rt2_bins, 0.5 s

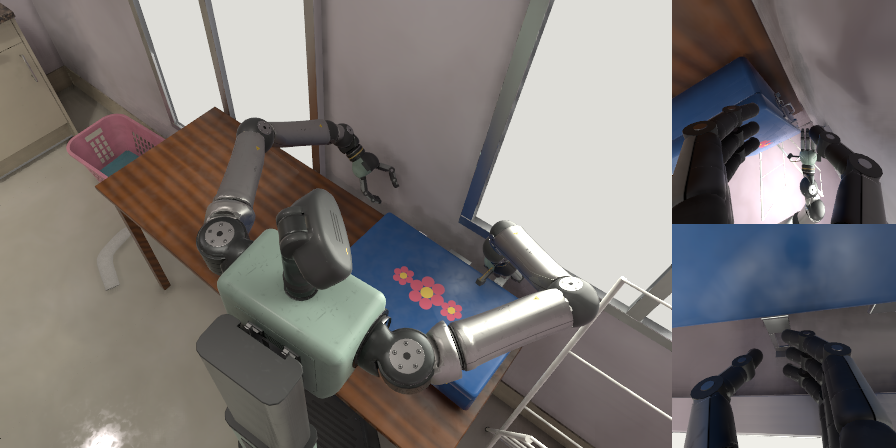R 638 -295 153, 43 -15 -89, 22 97 -6, 26, tips 0 -34 145, 23 6 146, 0 9 147, -23 4 144. L 676 152 185, -1 -76 -65, 80 -40 46, 58, tips 0 39 145, 23 -36 146, 0 -36 146, -23 -36 146. Base. Camera -304 -334 1452, 49 34 -80, 57 -82 0

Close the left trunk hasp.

0 131 128 119 129 129 126 203 128 128 128 128 128 128 128 128 128 128 128 128 128 128 128 128 128 128 138 128 128 128 128 128 128 128 128 128 128 128 128 128 128 128
